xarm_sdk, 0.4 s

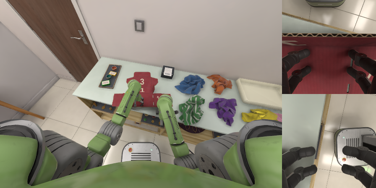R 327 -171 50, -5 -15 -99, -100 3 5, 44, tips 18 -30 131, 18 30 130, -18 30 130, -18 -30 131. L 481 43 16, 1 0 -100, 2 100 0, 70, tips 19 43 145, 18 -43 145, -18 -43 145, -18 44 145. Base. Head 0 57. Camera 99 0 763, 54 0 -84, 0 -100 0
right.set_servo_cartesian([327.0, -170.9, 50.4, 177.3, -8.9, -91.5])
right.set_gripper_position(296)
right.move_thumb(18.4, -29.8, 130.7)
right.move_index(18.4, 30.2, 130.4)
right.move_middle(-18.4, 30.0, 130.4)
right.move_ring(-18.4, -29.8, 130.5)
left.set_servo_cartesian([480.7, 43.2, 16.0, -179.8, 0.6, 178.7])
left.set_gripper_position(470)
left.move_thumb(19.1, 42.8, 145.1)
left.move_index(18.4, -42.9, 144.9)
left.move_middle(-18.4, -42.9, 145.1)
left.move_ring(-18.4, 44.0, 144.9)
base.move(0.0, 0.0, 0.0)
head.move(0.1, 57.3)

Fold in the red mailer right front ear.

right.set_servo_cartesian([389.0, -173.9, 37.1, 180.1, -4.9, -91.0])
right.set_gripper_position(299)
right.move_thumb(18.4, -29.7, 130.8)
right.move_index(18.4, 30.2, 130.3)
right.move_middle(-18.4, 30.4, 130.3)
right.move_ring(-18.4, -29.9, 130.4)
left.set_servo_cartesian([477.8, 43.5, 6.8, -179.9, -0.1, 178.6])
left.set_gripper_position(477)
left.move_thumb(18.1, 42.8, 145.2)
left.move_index(18.4, -43.7, 145.4)
left.move_middle(-18.4, -43.9, 146.1)
left.move_ring(-18.4, 40.2, 146.8)
head.move(0.0, 57.4)
